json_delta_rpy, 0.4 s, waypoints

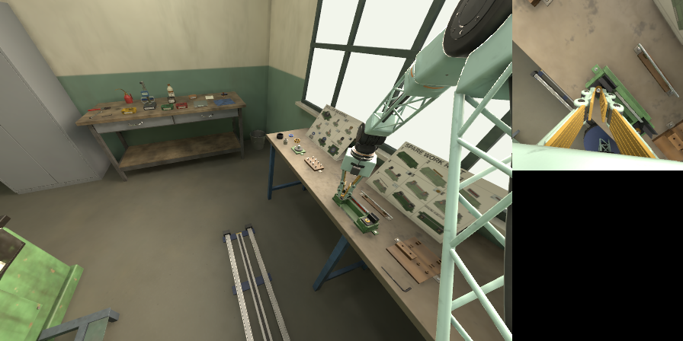R 816 161 76, 0 0 -100, -3 -100 0, 13. Base. Camera 55 252 728, 68 38 -63, 49 -87 0

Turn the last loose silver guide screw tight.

{"arm": {"position": {"x": -0.1, "y": -0.3, "z": 0.6}, "rotation": {"roll": 0.1, "pitch": -0.1, "yaw": -2.6}, "grip": 0.00}, "base": {"forward": 0.1, "left": 0.0, "turn_left": 0.0}}
